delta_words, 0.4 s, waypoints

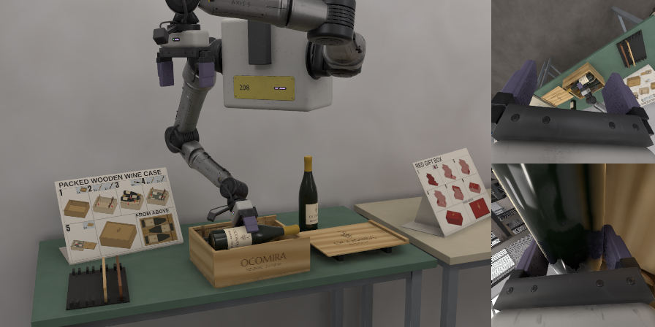R -5 615 1774, 27 70 -67, -26 72 65, 74. L -128 85 1247, 0 100 0, -85 0 52, 94. Base. Camera 748, -1 21 98, 100 2 0

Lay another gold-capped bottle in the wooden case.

R right 1 down 50 near 3 tipnear 1 close 10 L right 0 B500500500
